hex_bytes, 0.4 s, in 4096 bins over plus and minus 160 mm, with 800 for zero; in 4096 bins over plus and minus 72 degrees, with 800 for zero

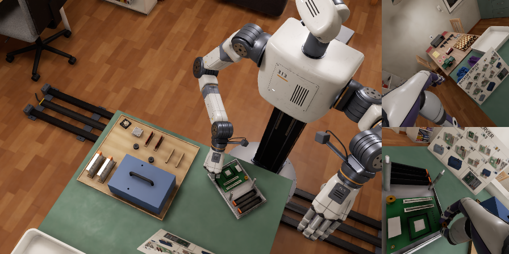R 147 1451 635, 0 100 1, -26 1 -97, 5, tips 11 37 123, 24 55 125, 7 59 125, -10 43 56, -22 42 51. L 336 884 285, 0 100 0, 62 0 79, 96, tips 15 12 123, 21 -106 124, 4 -106 125, -13 -107 122, -28 -104 102. Base. Camera 1487, 2 86 51, 100 -3 0

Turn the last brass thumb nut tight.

8177FF80280280AAC6FFF800800800800800800800800800800800800800800800800800800800800800000800800800800800800800800800800800800800800800800800800
